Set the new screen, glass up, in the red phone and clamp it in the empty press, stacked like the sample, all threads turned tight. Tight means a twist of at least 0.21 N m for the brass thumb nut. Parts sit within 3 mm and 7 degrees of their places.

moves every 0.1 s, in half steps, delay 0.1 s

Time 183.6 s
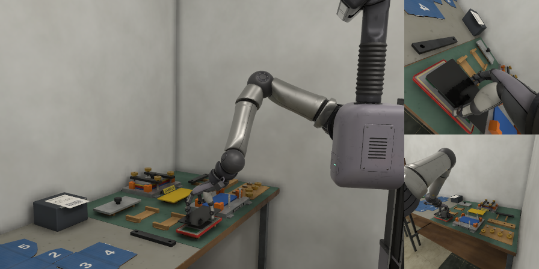C508 R501602519500600501412500547068t513499605i520580606m505580606r492536547e548503552

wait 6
R501500497
Rt501509501r500501499
hold
hold
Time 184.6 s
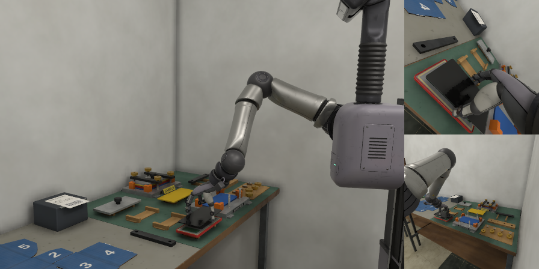C508 R501602519501600501412500547068t513499605i520580606m505580606r492536547e548503552

R498502496
R497506493498500501500
R495512489
R495514489497500499500
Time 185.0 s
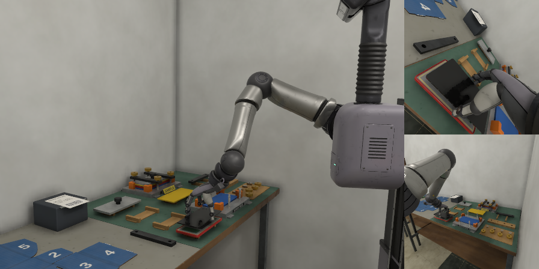C508 R500603519500600501412500547068t513499605i520580606m505580606r492537546e548503551

R498514490
R499510494
hold
hold
